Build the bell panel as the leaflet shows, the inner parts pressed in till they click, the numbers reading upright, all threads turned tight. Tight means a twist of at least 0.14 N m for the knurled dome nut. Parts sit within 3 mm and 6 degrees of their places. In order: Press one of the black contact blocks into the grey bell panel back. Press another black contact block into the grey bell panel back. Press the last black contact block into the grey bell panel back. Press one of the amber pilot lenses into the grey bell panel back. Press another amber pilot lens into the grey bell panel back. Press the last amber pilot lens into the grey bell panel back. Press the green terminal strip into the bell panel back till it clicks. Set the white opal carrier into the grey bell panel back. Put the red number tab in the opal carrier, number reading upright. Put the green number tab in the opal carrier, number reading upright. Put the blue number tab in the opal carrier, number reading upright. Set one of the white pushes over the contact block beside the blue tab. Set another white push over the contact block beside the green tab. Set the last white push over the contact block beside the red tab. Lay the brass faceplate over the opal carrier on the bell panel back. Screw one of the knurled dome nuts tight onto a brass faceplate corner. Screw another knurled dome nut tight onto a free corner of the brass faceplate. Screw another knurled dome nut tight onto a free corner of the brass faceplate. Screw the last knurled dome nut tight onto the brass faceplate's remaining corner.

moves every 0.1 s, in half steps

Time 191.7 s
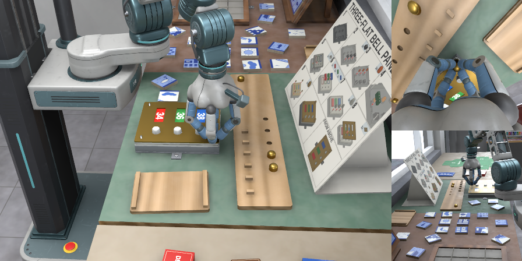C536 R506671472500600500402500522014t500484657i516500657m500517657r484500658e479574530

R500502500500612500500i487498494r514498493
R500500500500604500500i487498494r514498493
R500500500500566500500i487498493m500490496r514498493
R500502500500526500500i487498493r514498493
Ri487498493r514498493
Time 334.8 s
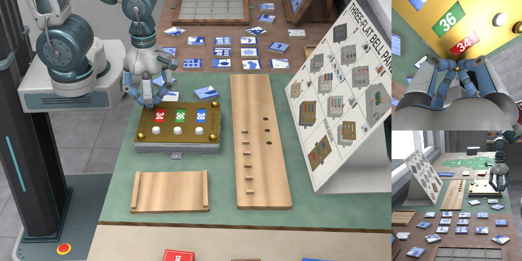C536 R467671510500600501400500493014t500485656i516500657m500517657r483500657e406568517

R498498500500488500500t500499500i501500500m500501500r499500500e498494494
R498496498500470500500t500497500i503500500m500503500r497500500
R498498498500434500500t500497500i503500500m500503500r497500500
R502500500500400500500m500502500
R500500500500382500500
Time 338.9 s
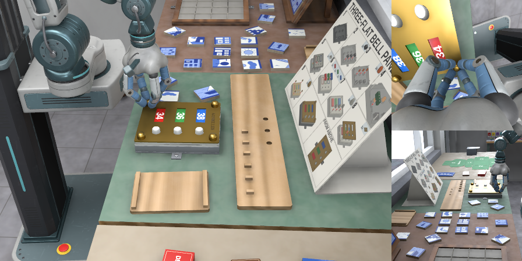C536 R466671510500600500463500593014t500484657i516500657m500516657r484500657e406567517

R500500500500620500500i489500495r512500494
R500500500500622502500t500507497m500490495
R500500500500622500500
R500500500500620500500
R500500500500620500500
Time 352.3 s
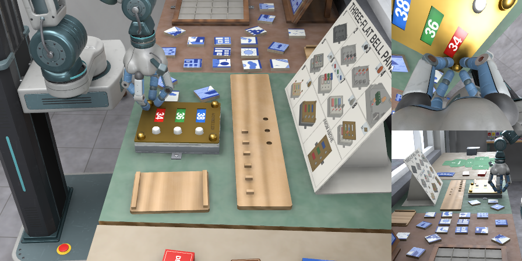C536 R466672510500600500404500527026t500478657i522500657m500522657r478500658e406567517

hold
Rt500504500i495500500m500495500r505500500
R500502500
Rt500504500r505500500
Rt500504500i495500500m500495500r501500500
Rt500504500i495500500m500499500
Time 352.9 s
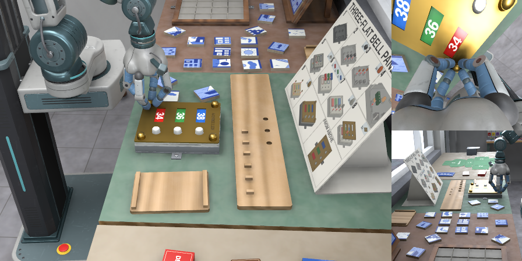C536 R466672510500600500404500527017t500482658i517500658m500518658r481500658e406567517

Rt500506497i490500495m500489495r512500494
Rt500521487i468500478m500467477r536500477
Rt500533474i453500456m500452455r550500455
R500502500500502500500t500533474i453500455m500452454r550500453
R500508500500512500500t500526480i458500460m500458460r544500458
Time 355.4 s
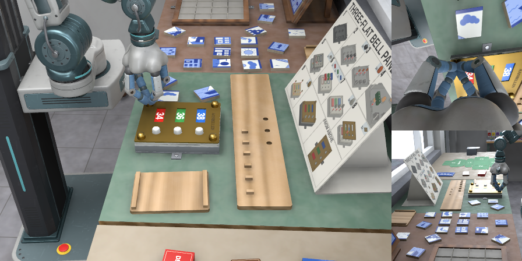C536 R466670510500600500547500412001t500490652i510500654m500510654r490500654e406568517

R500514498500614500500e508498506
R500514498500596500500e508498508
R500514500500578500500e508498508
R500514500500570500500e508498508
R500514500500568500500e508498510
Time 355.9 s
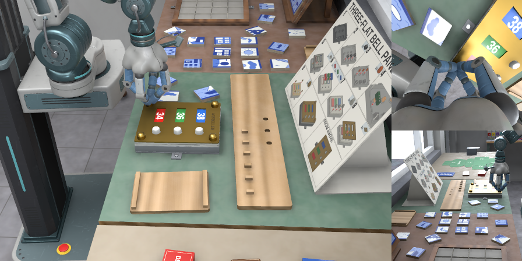C536 R466671510500600500470500405001t500490652i510500654m500510654r490500654e405568517

R500514500500566500500e508498510
R500514500500566500500e508500512
R500514500500568500500e510498512
R500514500500568500500e510498512
R500514500500568500500e510498514
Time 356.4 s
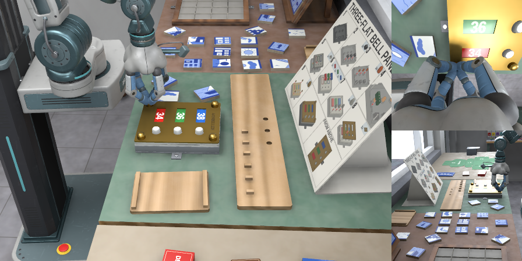C536 R466671510500600500421500439001t500490652i510500654m500510654r490500654e405568517

R500514500500564500500e512498514
R500514500500550500500e512496516
R500514500500534500500e512498516
R502500500500492500500
R502500500500480500500
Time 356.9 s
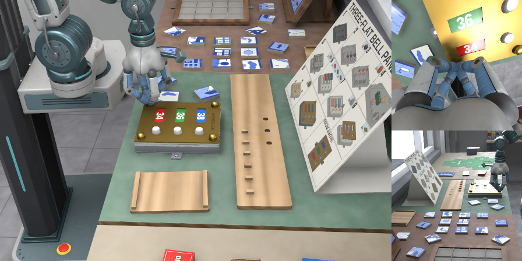C536 R466670510500600500410500457001t500490652i510500654m500510654r490500654e405568517

hold
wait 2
R502498500t500526479i458500457m500458457r543500456
R502494500t500512490i474500477m500474477r527500476
R508488506t500486502i507500498m500507498r493500498
R520474518t500471506i528500504m500528504r472500504e504494492
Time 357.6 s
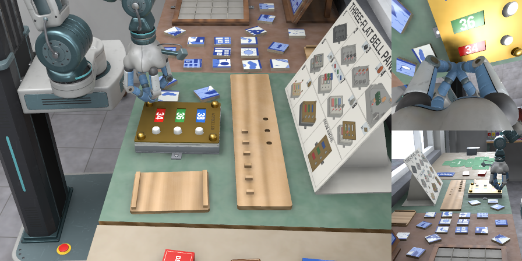C536 R468669511501600500410501456007t500486651i512500652m500512652r488500652e405568517

R536454536t500471507i530500505m500530506r470500505e512492486
R546434548i524500505m500524505
R554422554r489500501
R554424554
R540442540
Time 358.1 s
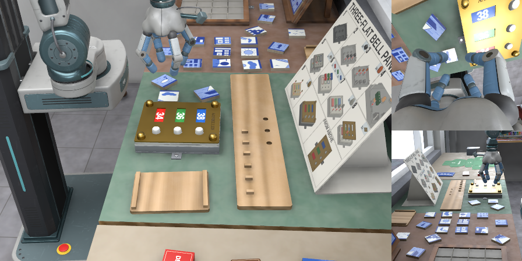C536 R480651524501600500410501456059t500461658i539500657m500539657r461500657e409567515

R524464526
R512484512
hold
hold
hold
R500502500498500500500
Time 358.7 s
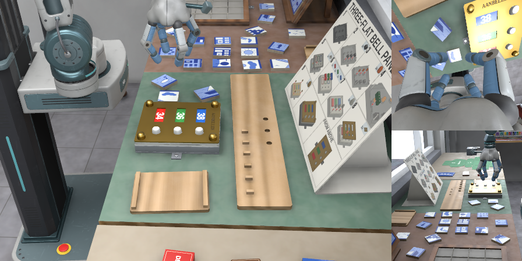C536 R482647526500600500410500456060t500461658i539500658m500539657r461500657e412567515

hold
hold
R500500500
hold
hold
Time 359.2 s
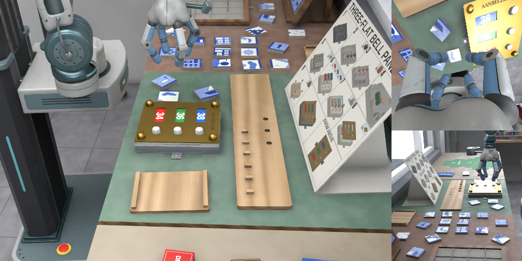C536 R482648526500600500410500456060t500461658i539500658m500539657r461500657e412567515

hold
hold
hold
hold
hold
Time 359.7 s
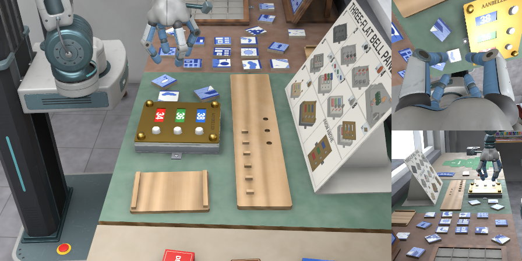C536 R482648526500600500410500456060t500461658i539500658m500539657r461500657e412567515

done
